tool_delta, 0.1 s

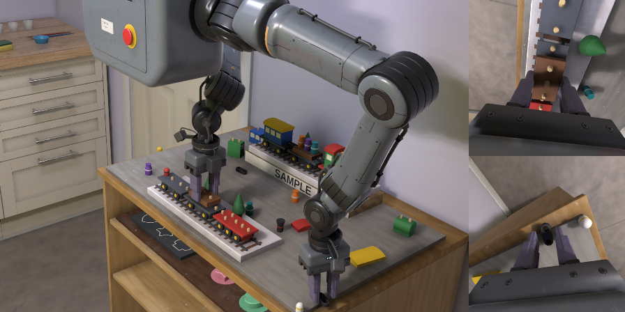R 219 834 1095, 7 100 2, -94 7 -34, 31. L -47 778 1416, 0 100 0, 78 0 63, 44. Base. Camera 871, 2 43 90, 100 -4 0

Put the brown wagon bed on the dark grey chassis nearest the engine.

R500500505 L500500506500500500492 B500500500
